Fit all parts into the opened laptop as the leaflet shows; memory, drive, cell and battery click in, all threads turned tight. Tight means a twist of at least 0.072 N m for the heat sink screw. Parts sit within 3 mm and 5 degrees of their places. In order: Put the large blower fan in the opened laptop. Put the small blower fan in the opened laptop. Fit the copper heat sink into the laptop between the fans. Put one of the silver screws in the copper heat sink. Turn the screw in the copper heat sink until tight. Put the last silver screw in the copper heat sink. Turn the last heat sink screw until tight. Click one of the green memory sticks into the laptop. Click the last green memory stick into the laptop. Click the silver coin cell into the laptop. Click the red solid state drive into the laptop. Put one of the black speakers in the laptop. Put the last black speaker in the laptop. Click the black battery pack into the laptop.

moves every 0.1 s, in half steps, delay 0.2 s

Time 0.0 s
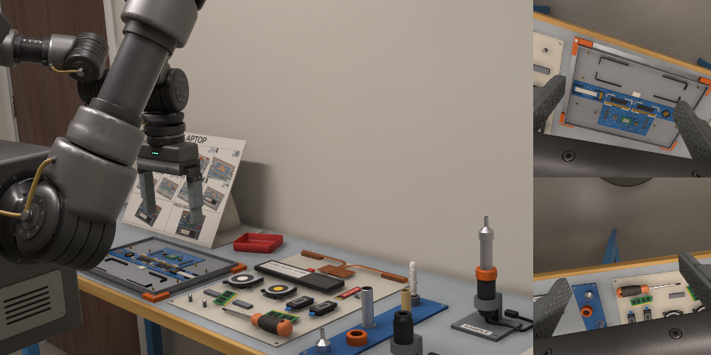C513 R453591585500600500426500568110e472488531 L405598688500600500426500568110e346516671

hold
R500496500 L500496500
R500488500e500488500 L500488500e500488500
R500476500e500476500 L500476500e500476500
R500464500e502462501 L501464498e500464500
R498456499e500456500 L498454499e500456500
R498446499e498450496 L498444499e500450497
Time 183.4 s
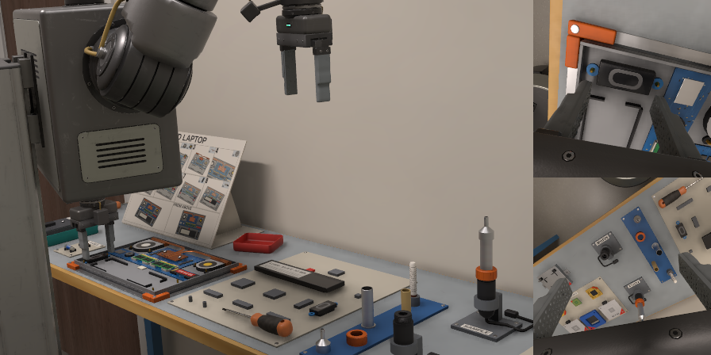C513 R512542580500600500461500592110e507440522 L382654739500600499573500568061e368525723

L597498431
L601500429
L601500429
L595500430
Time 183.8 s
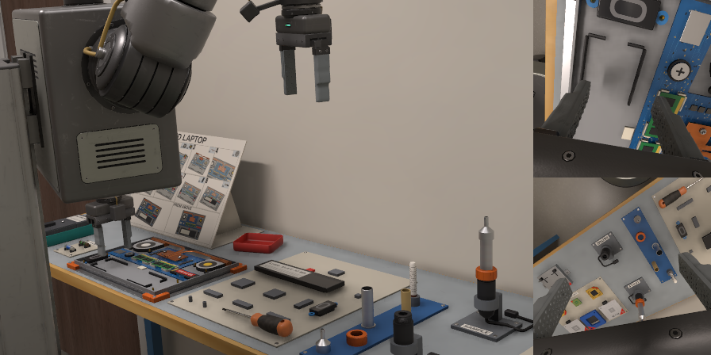C513 R512542580500600500461500592110e507440522 L397650728500600500573500568068e369525723

L596500428
L596500428
L598500429
L598500429
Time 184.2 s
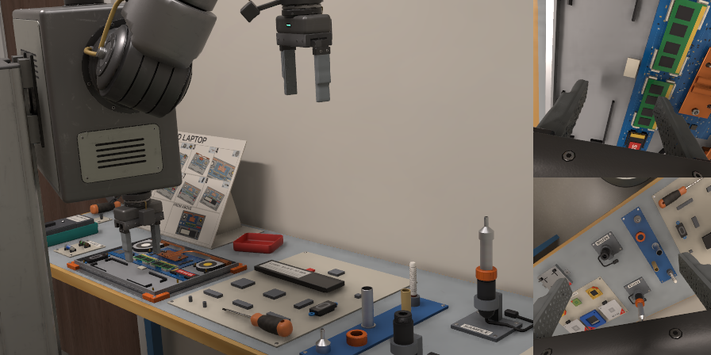C513 R512542580500600500461500592110e507440522 L416651714501600500573500568068e379532727

L599500428e606544506
L596500428e613540501
L595500430
L598500429
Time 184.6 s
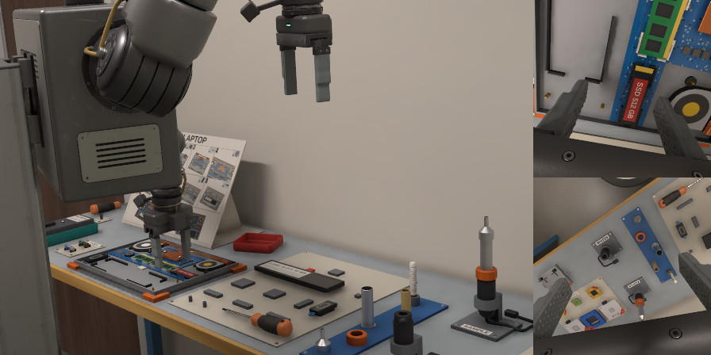C513 R512542580500600500461500592110e507440522 L436651700501600499573500568068e397541729

L598500429
L596500428
L596500428
L596500428e622518453
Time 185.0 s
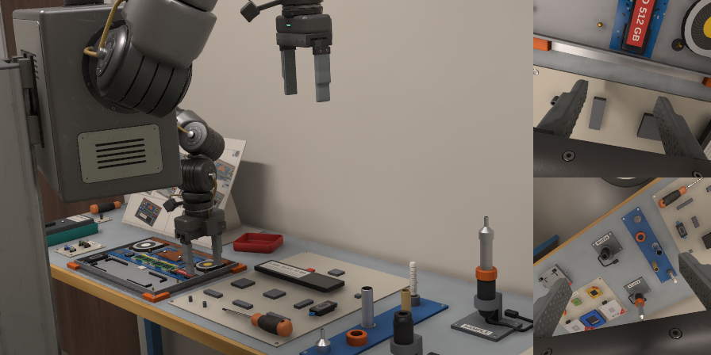C513 R512542580500600500461500592110e507440522 L455651686500600500573500568068e421549726

L598498429
L597498431
L595498430
L595500430
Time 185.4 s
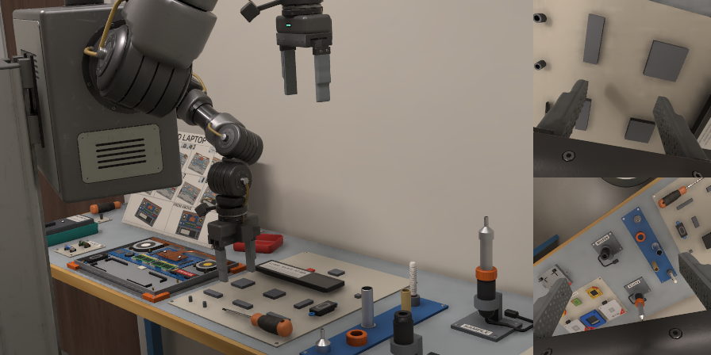C513 R512542580500600500461500592110e507440522 L475651672500600499573500568068e445553717

L598500426
L596500428502500501500
L595500430
L591500434e574496418
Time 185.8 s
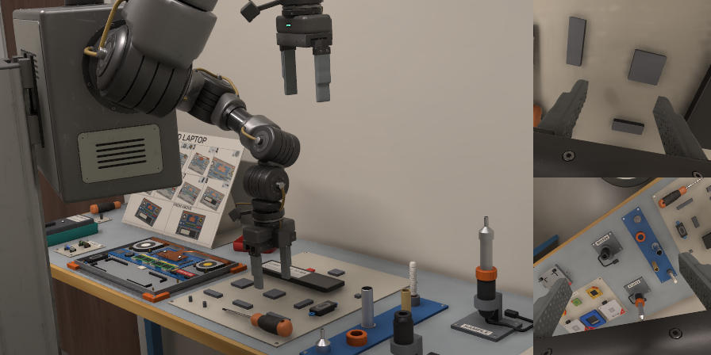C513 R512542580500600500461500592110e507440522 L494651658500600499573500568068e464556704

L570508448
L547514466
L522512484
L506504495
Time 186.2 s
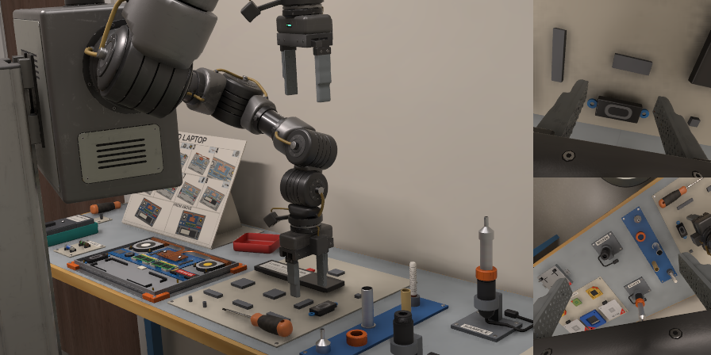C513 R512542580500600500461500592110e507440522 L512651645499600500573500568068e479556688

hold
hold
L500500500
L500508500
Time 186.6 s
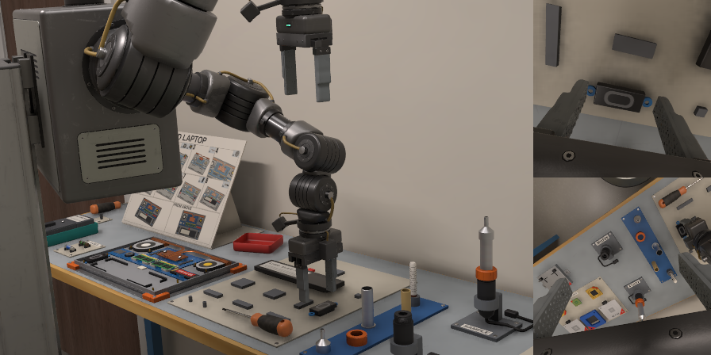C513 R512542580500600500461500592110e507440522 L515653643500600500573500568068e480557684

L500518500
L499526502
L499526502
L500520500
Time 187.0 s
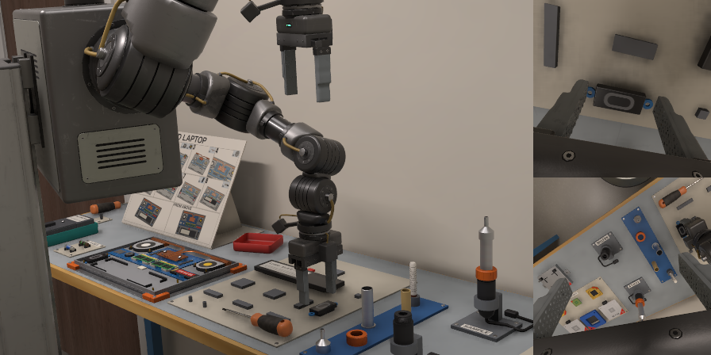C513 R512542580500600500461500592110e507440522 L515654643500600500573500568068e480558684

hold
hold
hold
L500500500498498499483
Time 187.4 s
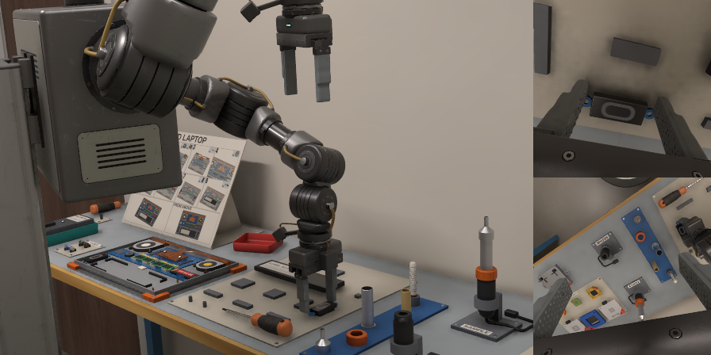C513 R512542580500600500461500592110e507440522 L515658643500600500573500568068e480560683

hold
L499500502500500500500
hold
hold
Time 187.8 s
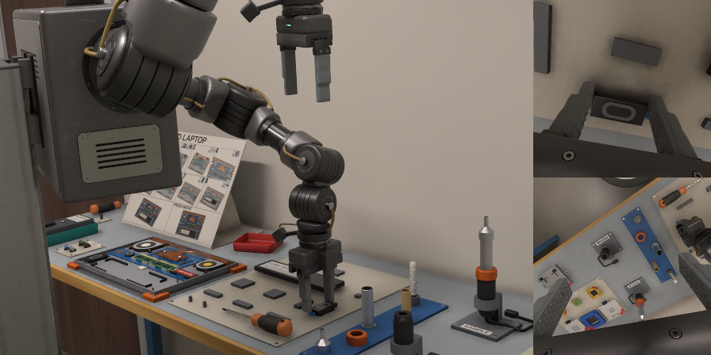C513 R512542580500600500461500592110e507440522 L515658643500600499573500569055e479561683

L501500498500500500495
L501488498
L500470500
L500456500
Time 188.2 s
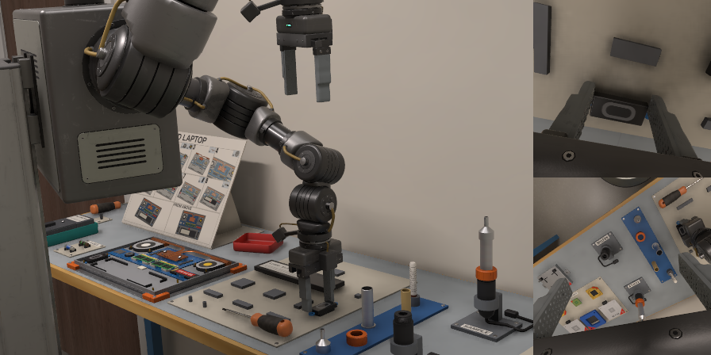C513 R512542580500600500461500592110e507440522 L515658643500600500573500568055e479561683

L497458500
L500468500
L500484500500500500500
hold
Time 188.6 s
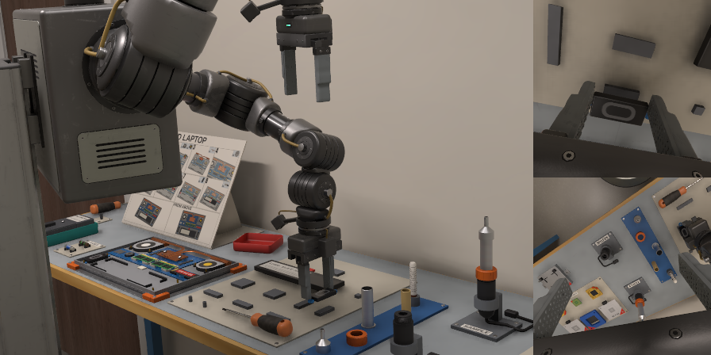C513 R512542580500600500461500592110e507440522 L515651643500600500573500568055e480557685

hold
L479500511
L454500523
L429500539
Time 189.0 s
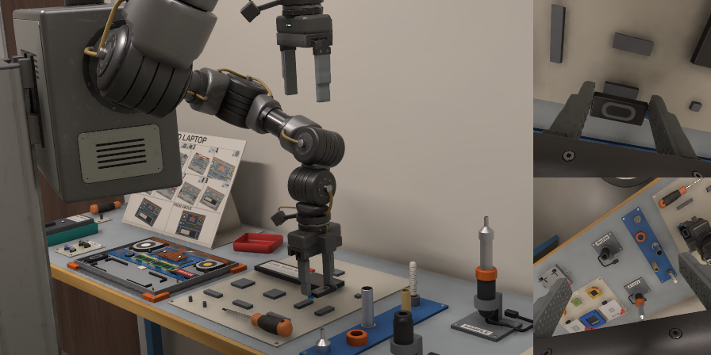C513 R512542580500600500461500592110e507440522 L515649643500600500573500568055e480556686

L413500547e446498567
L400500554e434496573
L400500554e428496570
L398502553e422498568
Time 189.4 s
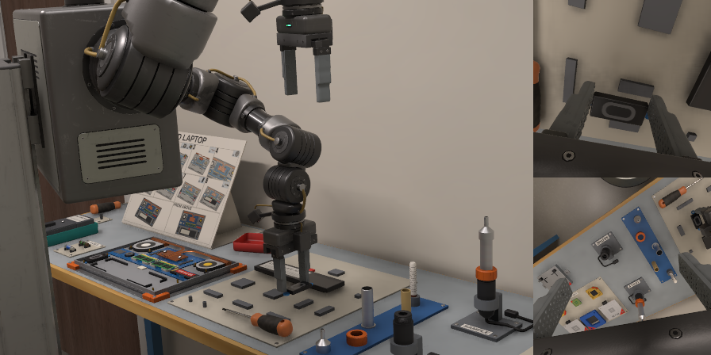C513 R512542580500600500461500592110e507440522 L500649651501600500573500568055e472556696

L401502552
L397500554
L399500556
L400500554
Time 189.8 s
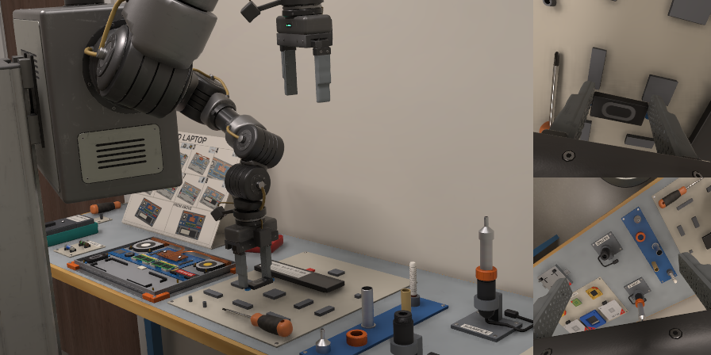C513 R512542580500600500461500592110e507440522 L480650661500600500573500568055e457556709

L400500554
L398500553
L400500554500498500500
L401500552
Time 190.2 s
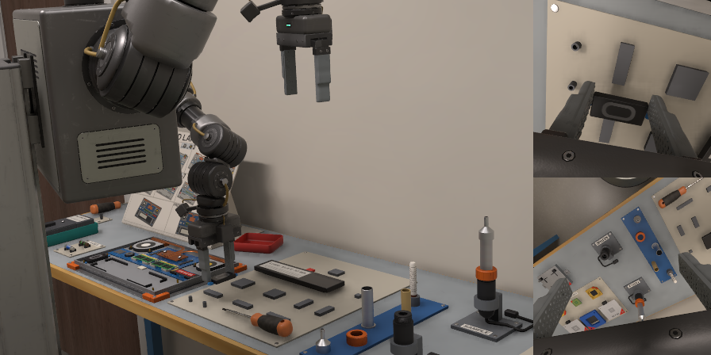C513 R512542580500600500461500592110e507440522 L460650672500600500573500568055e437554720

L400500554e376464526
L402504551e383460518
L412508548
L435518535
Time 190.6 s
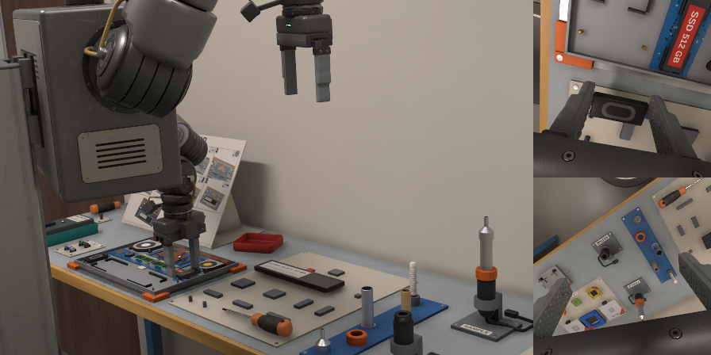C513 R512542580500600500461500592110e507440522 L440650683500600500573500569055e412549727

L461526521
L484522508
hold
hold
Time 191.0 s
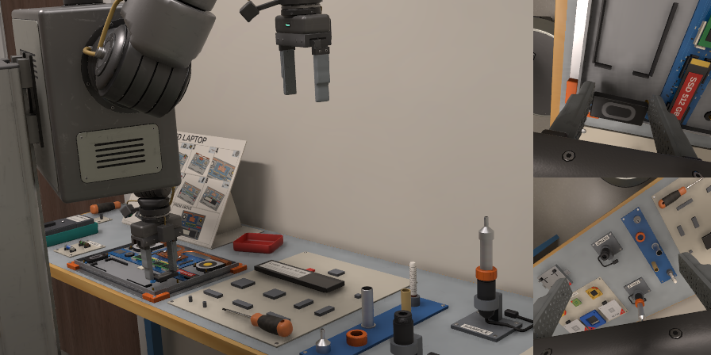C513 R512542580500600500461500592110e507440522 L428654689500600500573500569055e396544728

hold
hold
L500500500
hold
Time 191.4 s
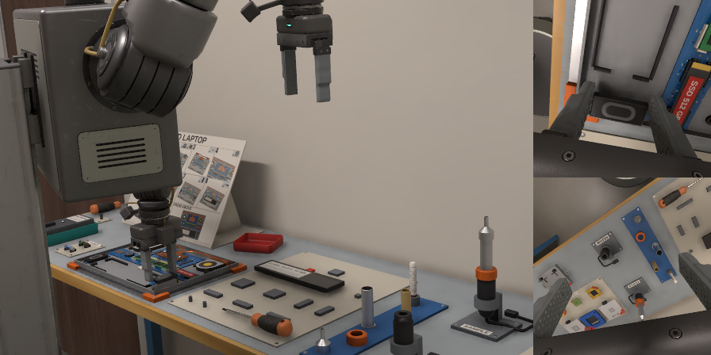C513 R512542580500600500461500592110e507440522 L428654689500600500573500569055e396545728

L500504500
L501508498499500502500
L500510497
L500510500
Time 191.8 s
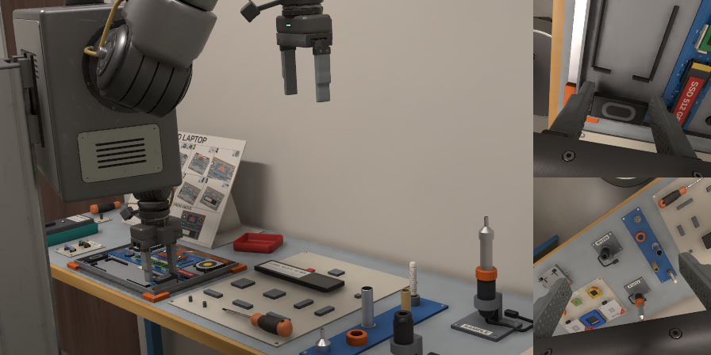C513 R512542580500600500461500592110e507440522 L428655689500600500573500569055e396545728

L500510500
L500508500
L501508498
L500508500
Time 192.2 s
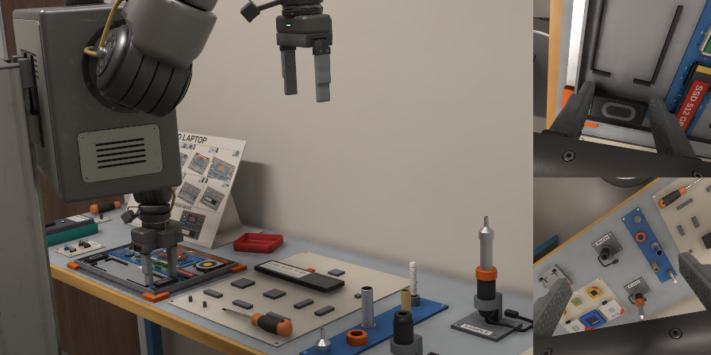C513 R512542580500600500461500592110e507440522 L428657689500600499573501569055e397546728

L500508500
hold
L498502499
hold
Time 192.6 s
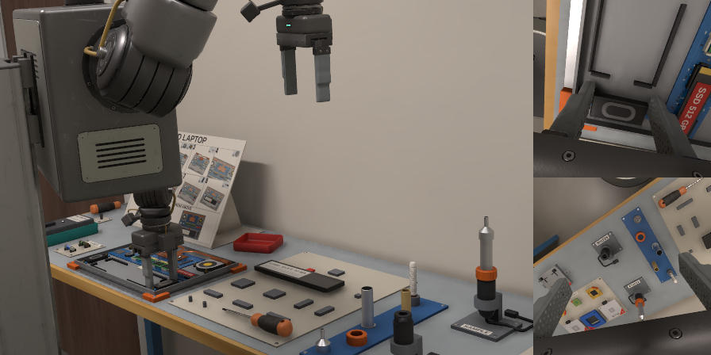C513 R512542580500600500461500592110e507440522 L428658689500600499573501569055e397547727

hold
hold
L500500500500500500510
L500500500500500500506
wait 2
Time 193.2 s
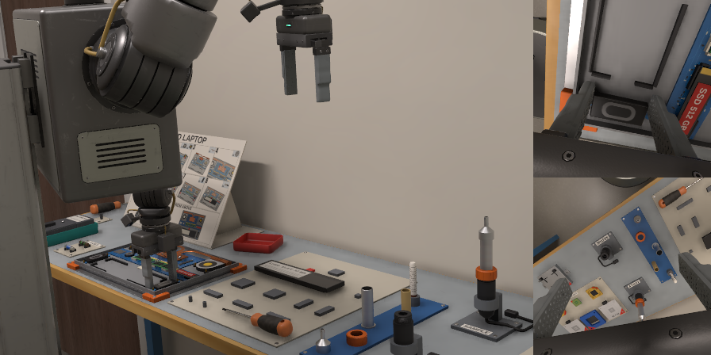C513 R512542580500600500461500592110e507440522 L428658689500600499573500569055e397547727

L500498500
L500488500
L503474500
L518462499
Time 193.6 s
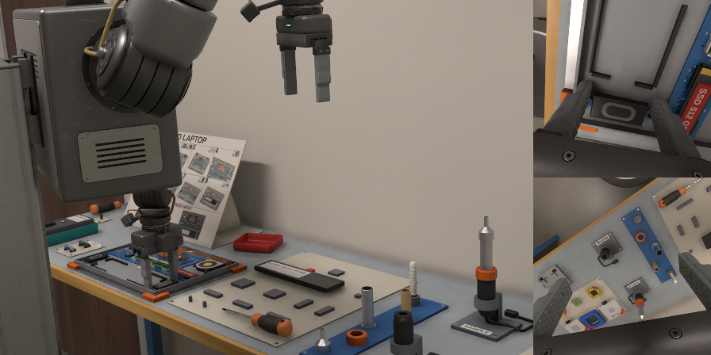C513 R512542580500600500461500592110e507440522 L428658689500600499573501569061e397547727

L541460496
L576472496
L605488495500502500509
L622498493e613520491
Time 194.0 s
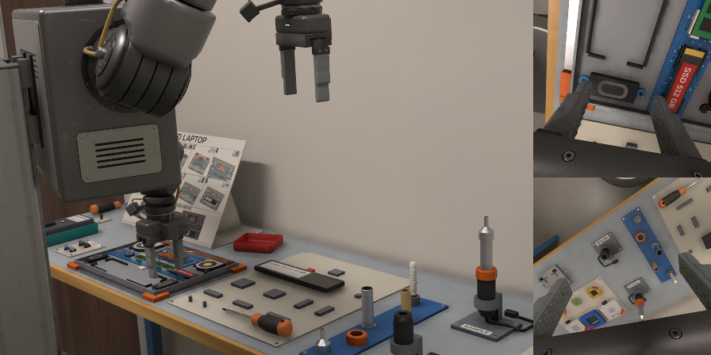C513 R512542580500600500461500592110e507440522 L433651689500600499573500569061e398545728

L622500493e615516485
L622500493e612512480
L620500492
L623498492
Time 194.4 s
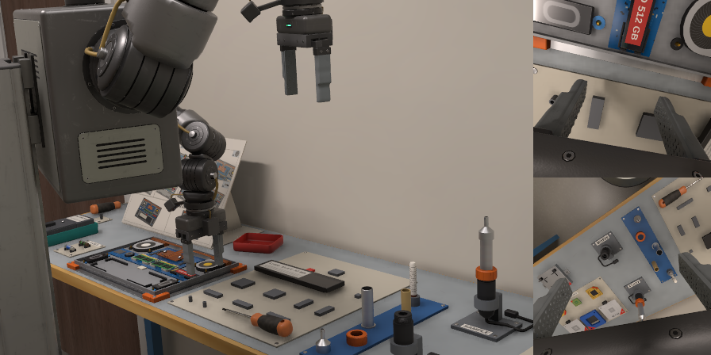C513 R512542580500600500461500592110e507440522 L456651688500600499573501568070e418548727

L625498493
L622500493
L622500493
L619500493502500501500
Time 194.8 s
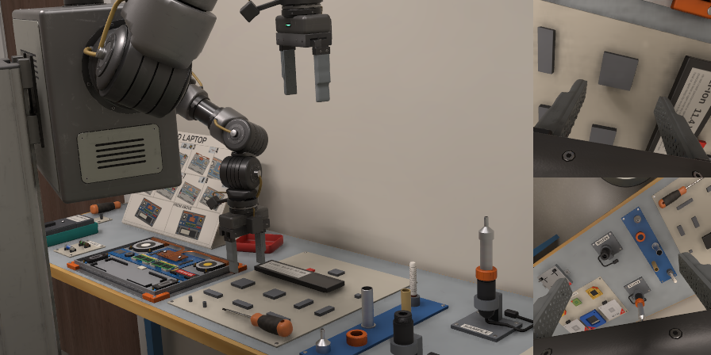C513 R512542580500600500461500592110e507440522 L481650686500600499573501568070e438550721

L612500493e589498447
L589506493e572498452
L560514498
L528512499
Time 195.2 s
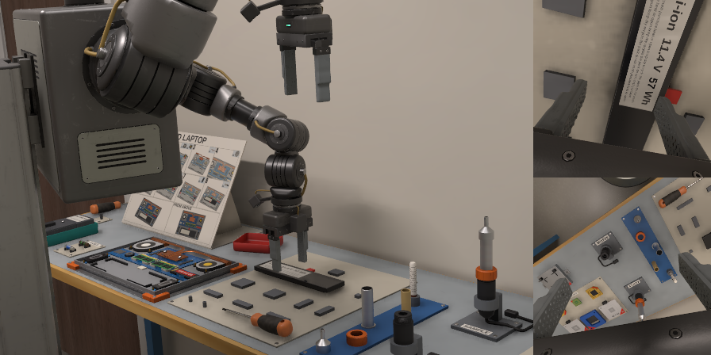C513 R512542580500600500461500592110e507440522 L504651685499600499573501568070e457551712

L510506500
hold
hold
hold
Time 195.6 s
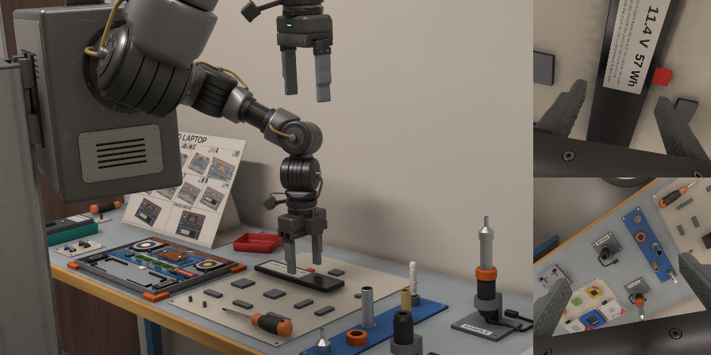C513 R512542580500600500461500592110e507440522 L510653685499600500573501568070e463552707

L498512499501500498500
L497524500
L497528500
L500522500
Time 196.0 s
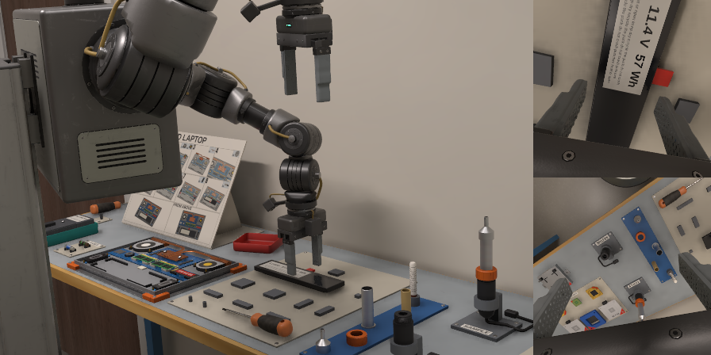C513 R512542580500600500461500592110e507440522 L509654685500600500573500568070e463552707

L500514500
hold
hold
hold
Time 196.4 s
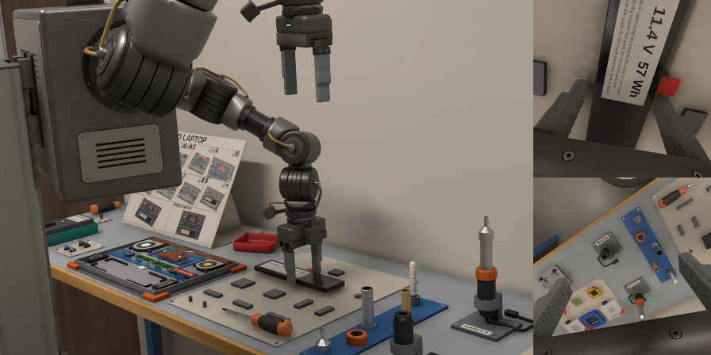C513 R512542580500600500461500592110e507440522 L509658685500600500573500568070e463555705

L500498500501502498460
L500498500501502498460
L500500500500500500460
L500500500500500500460
L500500500500500500490
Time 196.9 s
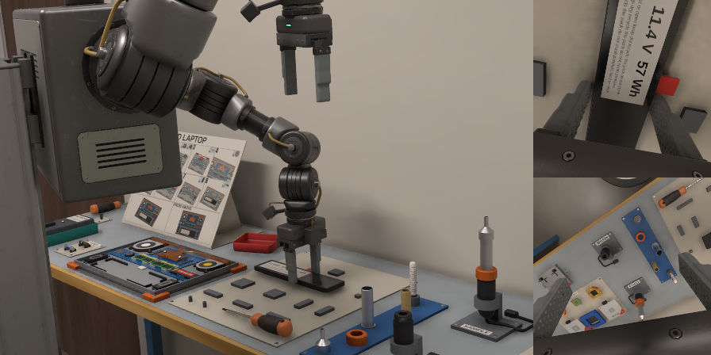C513 R512542580500600500461500592110e507440522 L509658685501600501574499568058e463555705

L500500500500500500490
L500490500500500500490
L500470500
L500456500
L498454499
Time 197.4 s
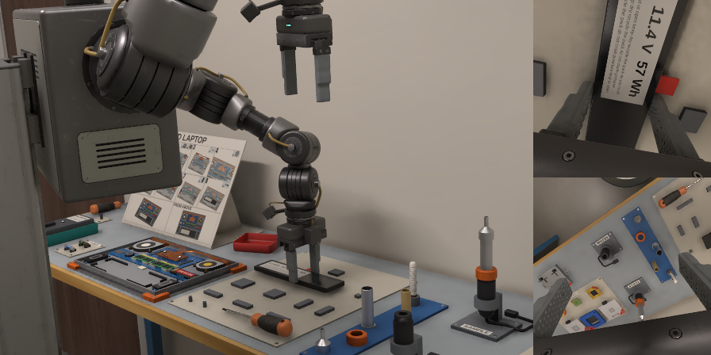C513 R512542580500600500461500592110e507440522 L509658685500600501574499568057e463555706

L498466499
L500480500
hold
hold
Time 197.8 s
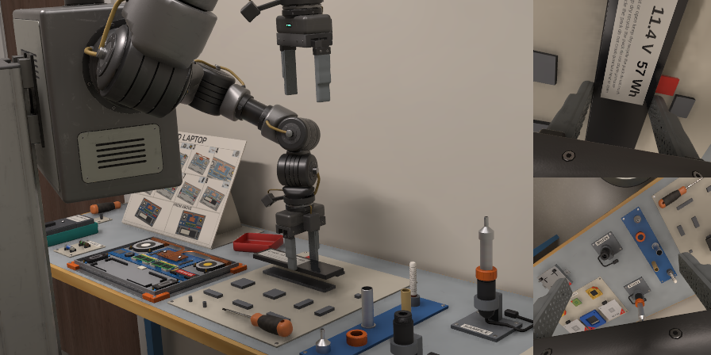C513 R512542580500600500461500592110e507440522 L509650685501600501574499568057e462550708

L481498482
L457498464
L427498456
L407498463e454504530
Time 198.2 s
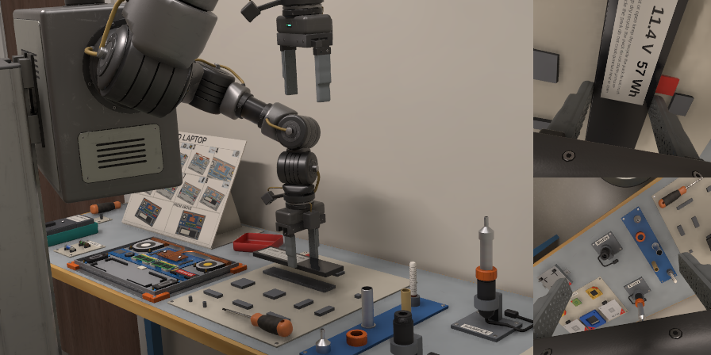C513 R512542580500600500461500592110e507440522 L508649684501600500574499568057e461550709

L394498484e439498539
L389500505499500502500
L390500528
L391500539
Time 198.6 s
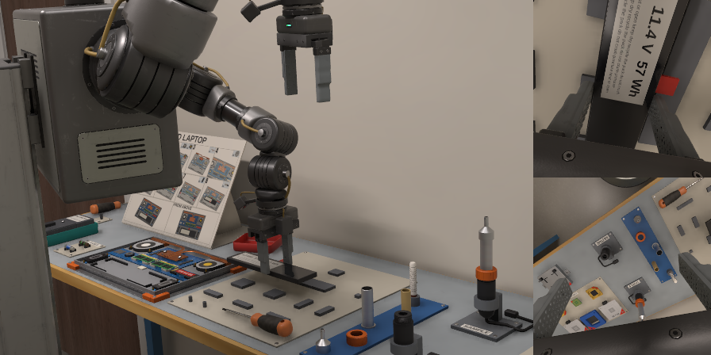C513 R512542580500600500461500592110e507440522 L492649677501600501574499568057e452551714

L392498545
L394498542
L394498545
L393500543
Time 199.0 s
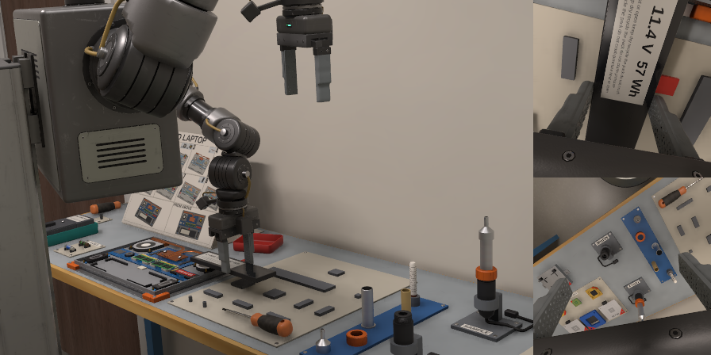C513 R512542580500600500461500592110e507440522 L470649684501600500574499568057e433550723

L394500545
L394498545
L394498545
L393498543
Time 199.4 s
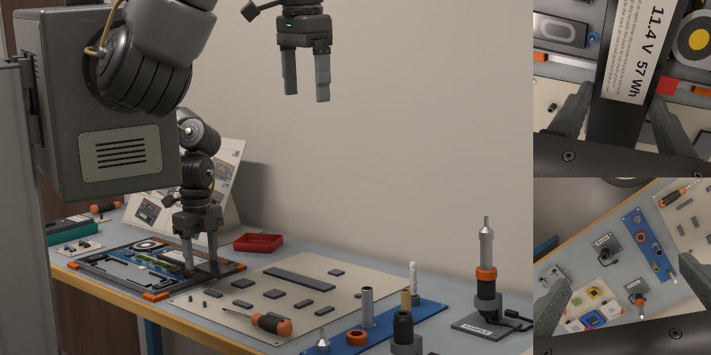C513 R512542580500600500461500592110e507440522 L449649692500600500574500568057e411546728

L393498543
L393498543
L399502543
L405508540
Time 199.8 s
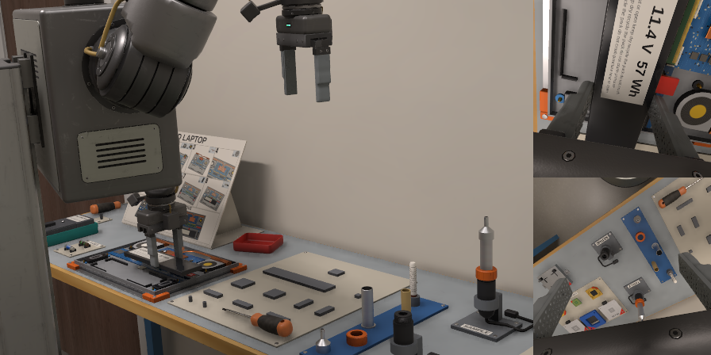C513 R512542580500600500461500592110e507440522 L428649701500600500574500568057e389538728

L432520529
L462528516
L485522506
hold
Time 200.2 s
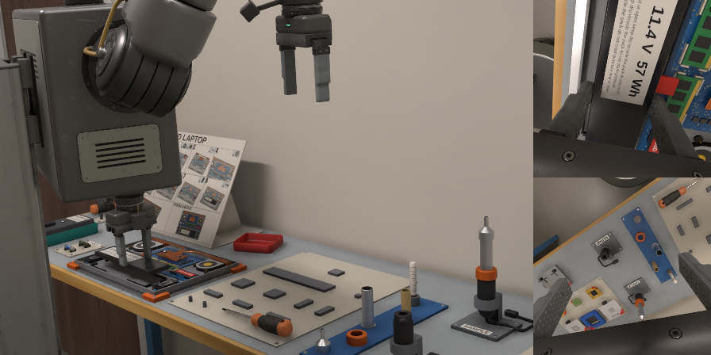C513 R512542580500600500461500592110e507440522 L409651709501600500574500568057e376531726

L501498498
hold
hold
hold
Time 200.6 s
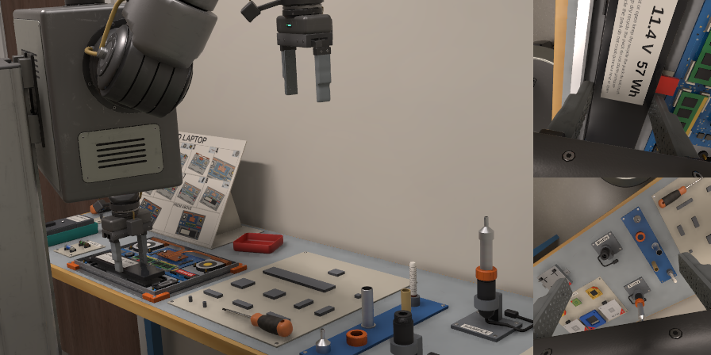C513 R512542580500600500461500592110e507440522 L408654710500600500574500568057e376532726

hold
L501502498
L501506498
L498508499499500502500
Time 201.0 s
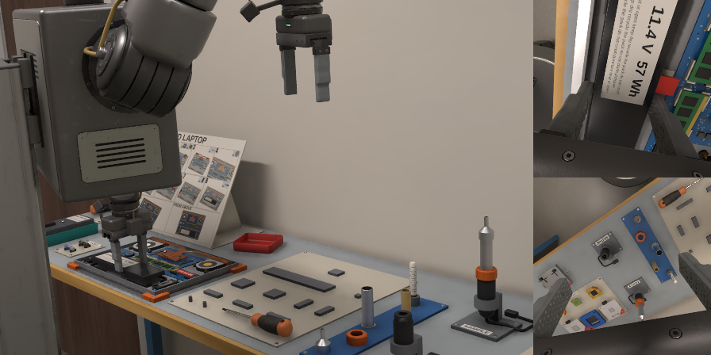C513 R512542580500600500461500592110e507440522 L408654710500600500574500568057e376532726

L498508499
L498506499
L500504500
L500504500
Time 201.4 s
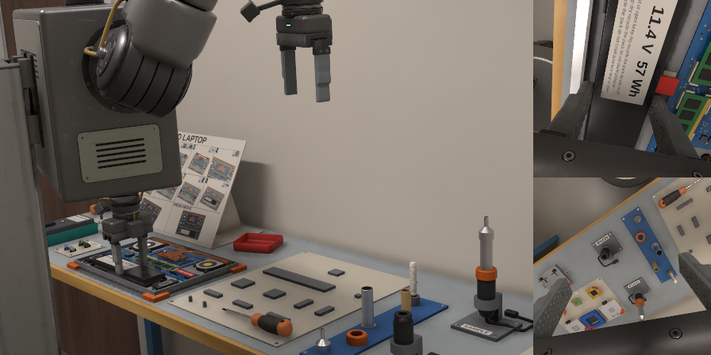C513 R512542580500600500461500592110e507440522 L408656710500600499574500568057e377533726

L500504500
L498504499
hold
L501502498
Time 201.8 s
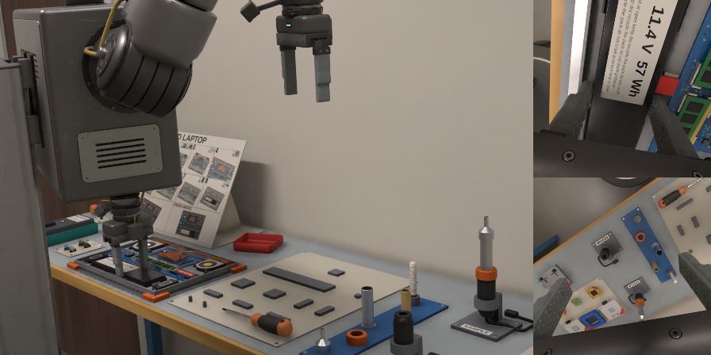C513 R512542580500600500461500592110e507440522 L408657710500600500574500568057e378534726

hold
hold
L500506500
L500510500
L500512500
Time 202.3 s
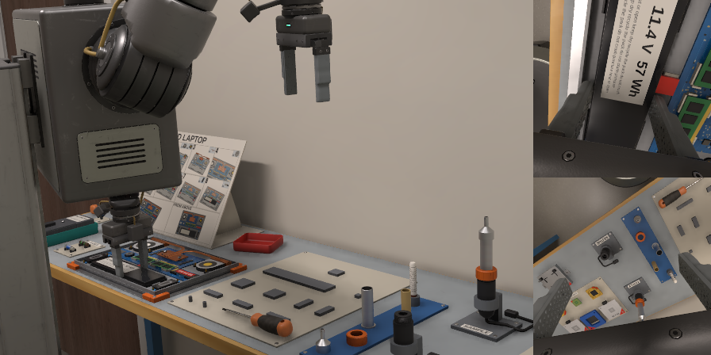C513 R512542580500600500461500592110e507440522 L408658710500600501574499568057e378534726

L500516500
L500520500
L500524500
hold
